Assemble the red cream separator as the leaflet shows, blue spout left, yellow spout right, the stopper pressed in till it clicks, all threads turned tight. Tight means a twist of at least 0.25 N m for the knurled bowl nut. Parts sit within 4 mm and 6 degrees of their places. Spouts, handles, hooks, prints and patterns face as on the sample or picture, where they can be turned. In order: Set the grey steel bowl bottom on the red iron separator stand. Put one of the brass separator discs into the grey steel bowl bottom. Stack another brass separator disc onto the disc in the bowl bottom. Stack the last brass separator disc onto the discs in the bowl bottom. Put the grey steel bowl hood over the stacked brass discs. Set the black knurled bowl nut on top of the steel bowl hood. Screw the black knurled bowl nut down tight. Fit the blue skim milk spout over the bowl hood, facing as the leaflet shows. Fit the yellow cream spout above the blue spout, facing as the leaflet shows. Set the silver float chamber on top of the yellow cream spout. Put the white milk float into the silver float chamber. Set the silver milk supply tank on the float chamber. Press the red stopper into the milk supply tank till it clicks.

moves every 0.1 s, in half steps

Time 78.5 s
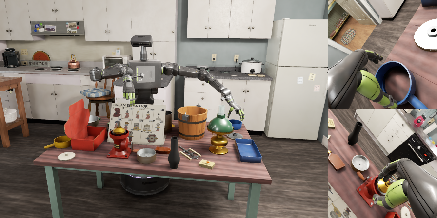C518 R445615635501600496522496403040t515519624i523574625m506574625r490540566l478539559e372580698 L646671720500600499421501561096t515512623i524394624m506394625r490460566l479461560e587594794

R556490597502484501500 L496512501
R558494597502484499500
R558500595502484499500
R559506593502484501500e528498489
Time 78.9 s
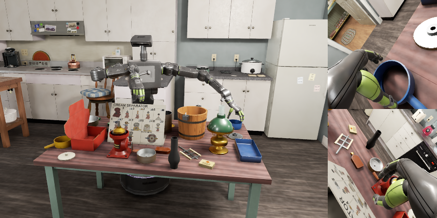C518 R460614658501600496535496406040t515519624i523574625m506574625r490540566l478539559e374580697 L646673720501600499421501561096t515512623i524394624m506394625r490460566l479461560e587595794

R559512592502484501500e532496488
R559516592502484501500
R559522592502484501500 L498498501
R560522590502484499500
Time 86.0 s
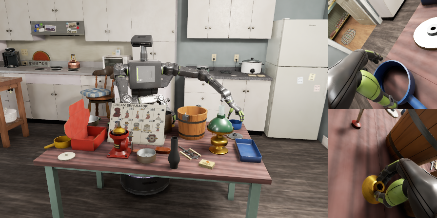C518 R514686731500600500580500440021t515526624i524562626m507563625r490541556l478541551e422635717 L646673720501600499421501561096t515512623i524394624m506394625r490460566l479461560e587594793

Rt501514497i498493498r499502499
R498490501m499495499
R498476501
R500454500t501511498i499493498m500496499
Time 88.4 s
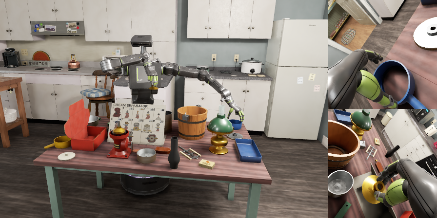C518 R478596694500600500547500412020t515527624i524562626m506563625r489543556l478542551e395563695 L646673719501600499421501561096t515512623i524394624m506394625r490460566l479461560e587595793

R436500409500514500500
R438506410500516500500
R439510408498516499500
R443516409498516499500
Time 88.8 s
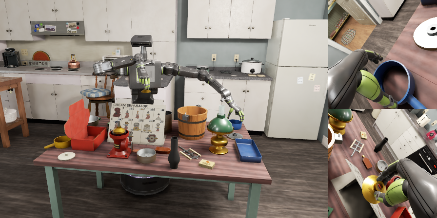C518 R465598673500600500537500407020t515527624i524562626m506563625r489543556l478542551e381568696 L646673719501600499421501561096t515512623i524394624m506394625r490460566l479461560e587595793

R443520409500516500500
R445522408500516500500
R445524408498516499500
R446526410498516501500
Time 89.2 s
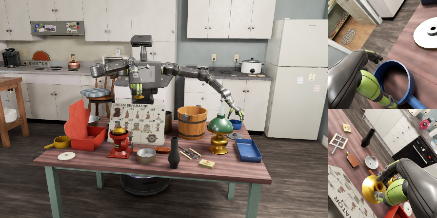C518 R453604653500600500525500403020t515527624i524562626m506563625r489543556l478542551e375573698 L646673719501600499421501561096t515512623i524394624m506394625r490460566l479461560e587595793

R446528410498516501500
R446528410498516499500
R446528410498516499500
R447530408498516499500
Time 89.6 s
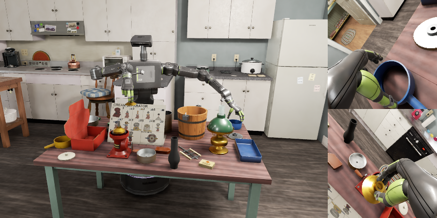C518 R442611632500600500513500401020t515527624i524562626m506563625r489543556l478542551e374577698 L646673719501600499421501561096t515512623i524394624m506394625r490460566l479461560e587595793

R449530409498516499500
R450532411498516499500e530508488
R450532413498516499500
R457532424498514499500
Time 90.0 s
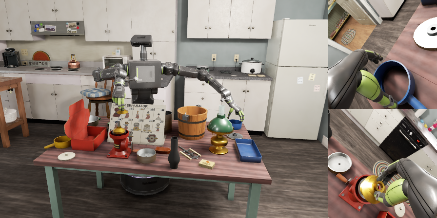C518 R431618612500600500501500400020t515527624i524562626m506563625r489543556l478542551e379580696 L646673719501600499421501561096t515512623i524394624m506394625r490460566l479461560e587594793

R465536438498512499500
R477534462498508499500
R490530485
R499520498
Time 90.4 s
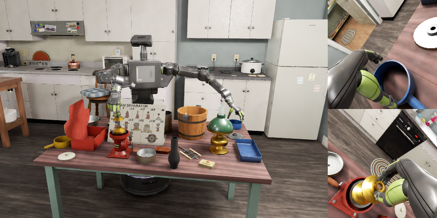C518 R427626605500600500497500400020t515527624i524562626m506563625r489543556l478542551e385583694 L646674719501600499421501561096t515512623i524394624m506394625r490460566l479461560e587594793

hold
hold
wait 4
R497496503
hold
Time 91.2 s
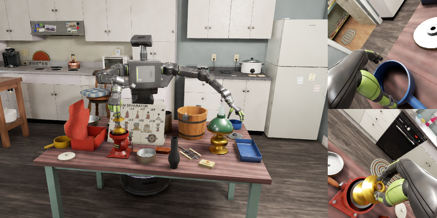C518 R427626605500600500497500400020t515527624i524562626m506563625r489543556l478542551e385584694 L646673719501600499421501561096t515512623i524394624m506394625r490460566l479461560e587594793

hold
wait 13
Rt500512497i499492497
hold
hold
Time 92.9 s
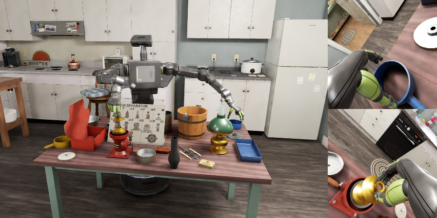C518 R427626605500600500497500400020t514527624i524562625m506563625r489543556l478542551e385584694 L646673719501600499421501561096t515512623i524394624m506394625r490460566l479461560e587594793

R498504506498500501500
R498512508495500503500
R496520505495500503500
R499528504t503512497
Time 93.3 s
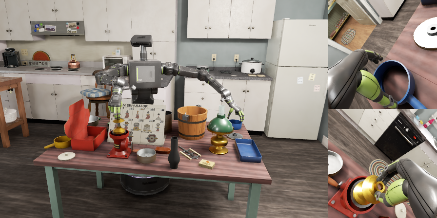C518 R427629606499600497497497400020t514527624i524562625m506563625r489543556l478542551e384585694 L646673719501600499421501561096t515512623i524394624m506394625r490460566l479461560e587594793

R499536504
R497540503
R498540501
R498532501e506510500
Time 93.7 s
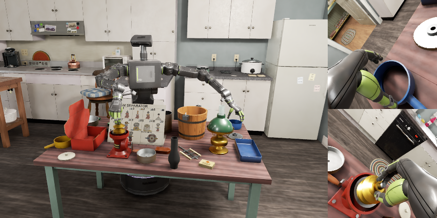C518 R427638606498600497497497400020t515527624i524562625m506563625r489543556l478542551e384589695 L646673719501600499421501561096t515512623i524394624m506394625r490460566l479461560e587594793

R499522502
R498512501
R497506503
hold
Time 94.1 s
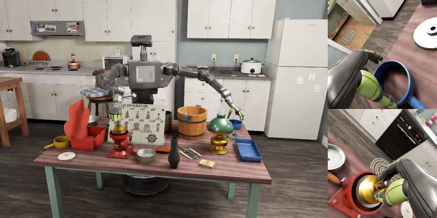C518 R427641606498600497497497400020t515527624i524562625m506563625r489543556l478542551e384590695 L646673719501600499421501561096t515512623i524394624m506394625r490460566l479461560e587595793

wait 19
Rt502511498i498493498m500496499
R498498501500502500500t501504499i499497499m500498499
R498496501t500499500i500501500m500501500
Rt500497500i501503500m500503500
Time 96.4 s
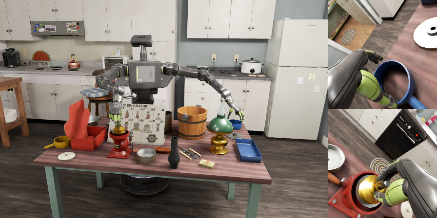C518 R427641606498600497496497400022t515526625i524563625m506563625r489543556l478542551e384590695 L646673719501600499421501561096t515512623i524394624m506394625r490460566l479461560e587595793

Rt500496500i500504500m500505500 L498496501
R499494502t500499500m500503500r500499501l500499501
R499484502t500493500i500509500m500508500r500499502
R497472503i500510500m500509500r500498506l501498505
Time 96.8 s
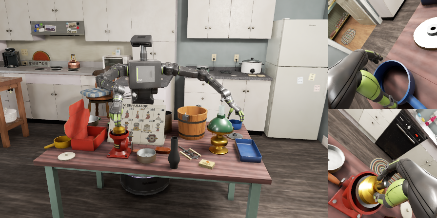C518 R428640605498600497496497400031t515522625i524568625m506568625r490542557l478541551e384590695 L646673719501600499421501561096t515512623i524394624m506394625r490460566l479461560e587595793

R495452503r500499504l501498505
R491434504500502500500l501499503
R472422511r500500502l501499503
R448422521500502500500l501500502
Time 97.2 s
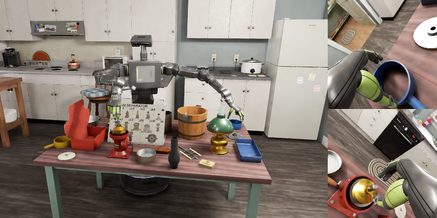C518 R425627606498600497495497400044t515517625i524576625m506576625r490541561l478539556e381584695 L646674719501600499421501561096t515512623i524394624m506394625r490460566l479461560e587595793

R423438528501502498500r500500502e436470521 Le499502498
R408458532502502499500r500500502l500500502
R401472534r500500502
R400480536501502498500r500500502
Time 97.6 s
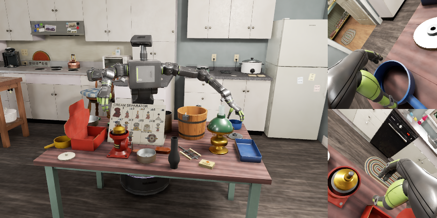C518 R407617613499600497494497400044t515517625i524576625m506576625r490541564l478538559e365580702 L646673720501600499421501561096t515512623i524394624m506394625r490460566l479461560e587595793

R401484541500504500500
R402484545r500499501
R407482551502502499500
R408480555502502499500
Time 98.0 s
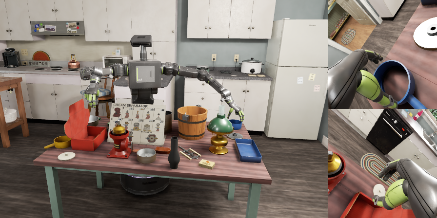C518 R386613622499600497492497400044t515517625i524576625m506576625r490540566l478538559e349580713 L646673719501600499421501561096t515512623i524394624m506394625r490460566l479461560e587595793

R412478560
R416476563502502501500
R420474569502504499500
R426472573
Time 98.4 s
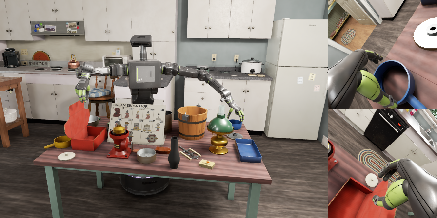C518 R367608636499600498490498401044t515517625i524576625m506576625r490540566l478538559e336580727 L646673720501600499421501561096t515512623i524394624m506394625r490460566l479461560e587595793

R428472577
R432476579500502500500
R434488581
R434508581502502499500
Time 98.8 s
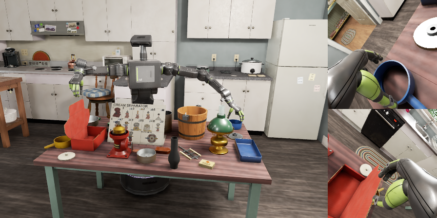C518 R352604653499600498488498401044t515517625i524576625m506576625r490540566l478538559e327579746 L646673720501600499421501561096t515512623i524394624m506394625r490460566l479461560e587595793

R440536572502502499500e476504587
R452564559502502499500e485508577
R468586541502502499500e491506560 Le501496498
R478598527500504500500e494502542
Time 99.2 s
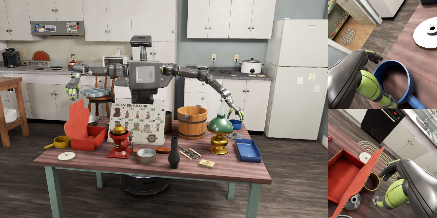C518 R342614665500600499487499401044t515517625i524576625m506576625r490540566l478538559e324581762 L646673720501600499421501561096t515512623i524394624m506394625r490460566l479461560e587595793

R487602515
R493608510502502501500
R496604505501502498500
R497604503
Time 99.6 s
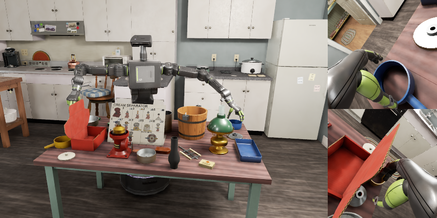C518 R340640668500600499485500401044t515517625i524576625m506576625r490540566l478538559e323580765 L646673720501600499421501561096t515512623i524394624m506394625r490460566l479461560e587595793

R499604502
R499602502
R499590502
R499574502
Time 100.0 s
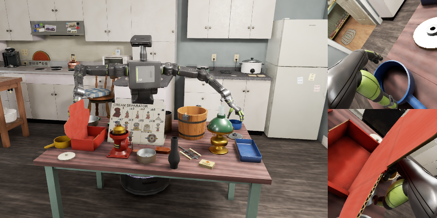C518 R340660668501600499485500401044t515517625i524576625m506576625r490540566l478538559e324581758 L646673720501600499421501561096t515512623i524394624m506394625r490460566l479461560e587595793

R499552502
R499532502
R499514502
hold
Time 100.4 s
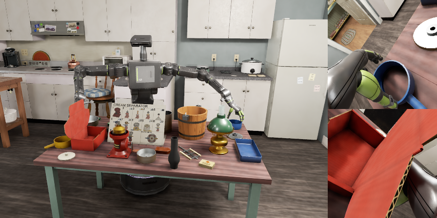C518 R340671668501600499485499401044t515517625i524576625m506576625r490540566l478538559e325582755 L646673719501600499421501561096t515512623i524394624m506394625r490460566l479461560e587595793

hold
hold
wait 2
R499498498
hold
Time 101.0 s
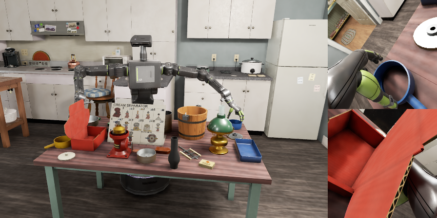C518 R340670667500600499485499401044t515517625i524576625m506576625r490540566l478538559e325582754 L646673720501600499421501561096t515512623i524394624m506394625r490460566l479461560e587595793

hold
hold
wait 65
R499510502
R500522500t500506500i500495500m500495500
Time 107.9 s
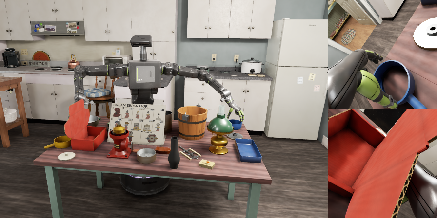C518 R340672667500600499485499401044t515517625i524576625m506576625r490540566l478538559e325583754 L646673720501600499421501561096t515512623i524394624m506394625r490460566l479461560e587595793

R498528499502500501500
R499526502i500495500m500495500
R499514502t500505500i500495500m500495500
Rt500504500i500495500m500495500
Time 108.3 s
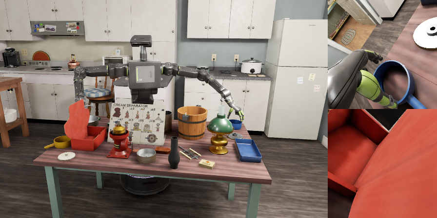C518 R340677667500600500485500401032t515523625i524570625m506570625r490540566l478538559e326584751 L646673719501600499421501561096t515512623i524394624m506394625r490460566l479461560e587595793

Rt500505500i500495500m500495500
Rt500499500i500494500m500495500
Ri500494500m500499500
Rt500503500i499499500
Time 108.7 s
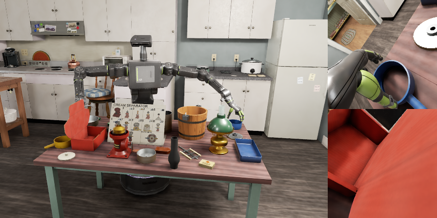C518 R340677667500600500485500401026t515523625i524564626m506565626r490540566l478538559e326584751 L646673720501600499421501561096t515512623i524394624m506394625r490460566l479461560e587595793

Rt501512498i499498499m500497499r500500499l501501499
Rt501518496i499496498m500494498r500500497l501501498
Rt501514496l501501497
Rt501514496i499494498m499493497r500500497
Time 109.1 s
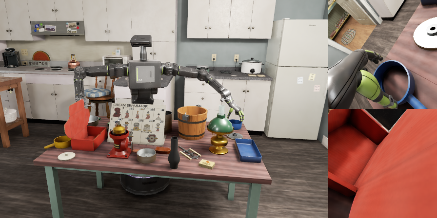C518 R340677667500600500485500401023t515527624i524565625m507566625r490540563l479540557e326584751 L646673720501600499421501561096t515512623i524394624m506394625r490460566l479461560e587595793

Rr500500497l501500498
Rl500500498
Rr500500497l500500498
hold
Rt501515496i499494498r500501497l500501498
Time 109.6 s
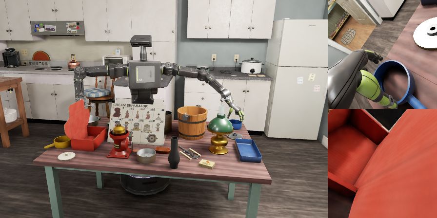C518 R340677667500600500485500401023t515527624i524564625m506565625r490540559l479540554e326584751 L646673719501600499421501561096t515512623i524394624m506394625r490460566l479461560e587595793

R499494502l500501498
R498482499t500515496r500501498l500501498
R496466499m500493497r500501498
R493442496
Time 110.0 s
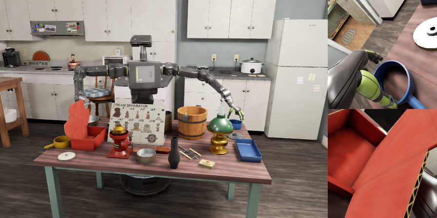C518 R339672667500600500485500401023t515527624i524564625m506566625r490541557l478541552e325583752 L646673719501600499421501561096t515512623i524394624m506394625r490460566l479461560e587595793

R486422492t501516496i499493498m500492497r500501499l500501499
R479406488t501518495i499492498m500491497r500502499
R473398484i499491498m500490497e495496532 Le501500498
R470392481
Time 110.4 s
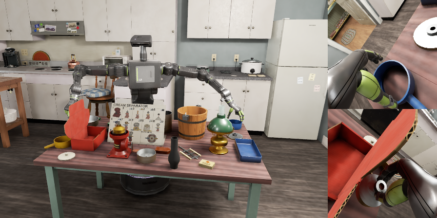C518 R335651664500600500485500401023t514527624i524564625m506566625r490543556l478542551e324581759 L646673720501600499421501561096t515512623i524394624m506394625r490460566l479461560e587595793

R470392481m500490496
R469394483
R470392481
R475392478
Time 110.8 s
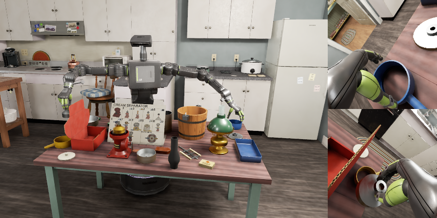C518 R328628660500600500485500401023t514527624i524564625m507565625r490543556l478542551e324580760 L646673719501600499421501561096t515512623i524394624m506394625r490460566l479461560e587595793

R482392474499502502500
R494394469
R513396462t502519494
R535406456500498500500
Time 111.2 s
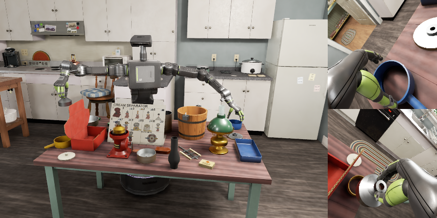C518 R329606652500600500484500401022t514527624i524564625m507565625r490543556l478542551e326580750 L646673719501600499421501561096t515512623i524394624m506394625r490460566l479461560e587595793

R555420453
R570434451499498502500e530484431
R583446451498496501500e532480430
R591460451498496499500e537478436
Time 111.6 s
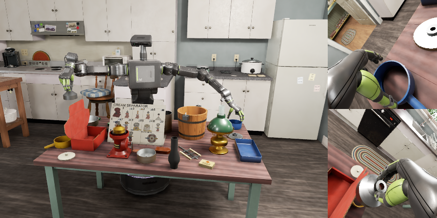C518 R345593641500600500487500401022t514527624i524564625m507565625r490543556l478542551e332577735 L646673719501600499421501561096t515512623i524394624m506394625r490460566l479461560e587594793

R594472454500496500500
R598478455
R602486456500496500500
R600496455498496499500
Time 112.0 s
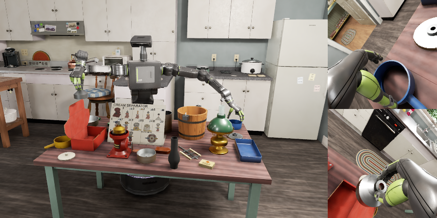C518 R367589631500600500489500401022t514527624i524564625m507565625r490543556l478542551e342573721 L646673719501600499421501561096t515512623i524394624m506394625r490460566l479461560e587595793

R599498457498496499500t503518495m499490496
R599500459500496500500
R601500458500496500500
R601502458498496499500
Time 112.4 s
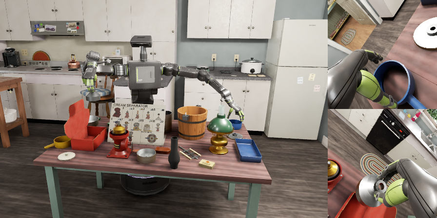C518 R389590621500600500492500400022t515527624i524564625m506565625r490543556l478542551e355571709 L646673719501600499421501561096t515512623i524394624m506394625r490460566l479461560e587595793

R601504458498496499500
R599508459498496499500e577488455
R599514459500496500500
R597520459498496499500
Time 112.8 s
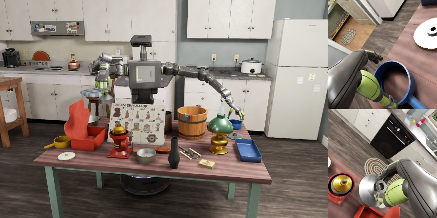C518 R412593612500600500495500400022t516527624i524564625m506565625r490543556l478542551e372568699 L646673719501600499421501561096t515512623i524394624m506394625r490460566l479461560e587594793

R590534461
R575552469
R554572478
R526576489
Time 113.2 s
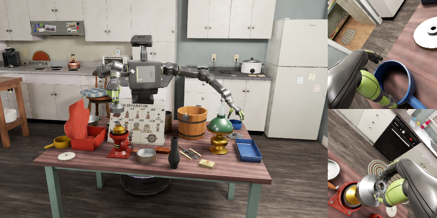C518 R427606605500600500496500400022t516527624i524564625m506565625r490543556l478542551e387573694 L646674719501600499421501561096t515512623i524394624m506394625r490460566l479461560e587594793

R507568498
R498552501e496518499
R497532503e498508499
R499510504500498500500e505506497
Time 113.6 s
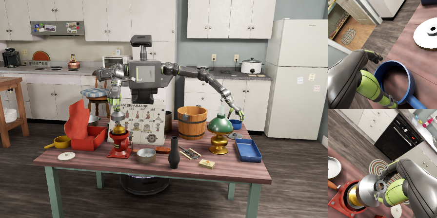C518 R427616605500600499496499400022t516527624i524564625m506565625r490543556l478542551e386578694 L646673719501600499421501561096t515512623i524394624m506394625r490460566l479461560e587594793

hold
R498496501t500518495
hold
hold
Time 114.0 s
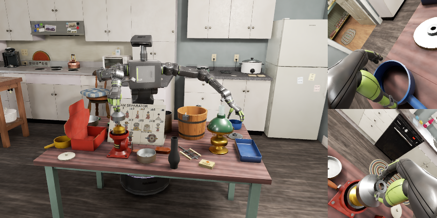C518 R428616604500600499497499400022t515527624i524564625m506565625r490543556l478542551e387578694 L646673719501600499421501561096t515512623i524394624m506394625r490460566l479461560e587594793

hold
hold
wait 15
R498506506
R500514508
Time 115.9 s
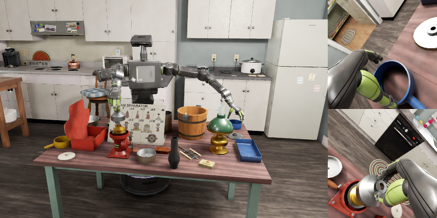C518 R428617605500600499497499400022t515527624i524564625m506565625r490543556l478542551e386579694 L646673719501600499421501561096t515512623i524394624m506394625r490460566l479461560e587594793

R498522508498500499500
R498526508
R498534506
R497538503
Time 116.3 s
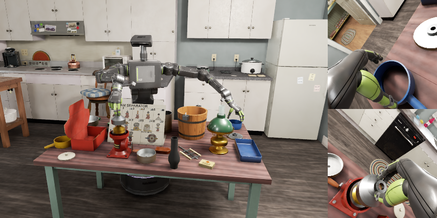C518 R428624606500600499497499400022t515527624i524564625m506565625r490543556l478542551e384582694 L646673719501600499421501561096t515512623i524394624m506394625r490460566l479461560e587594793

R498544501
R498546501
R499544504
R499536504499500498500t502518495
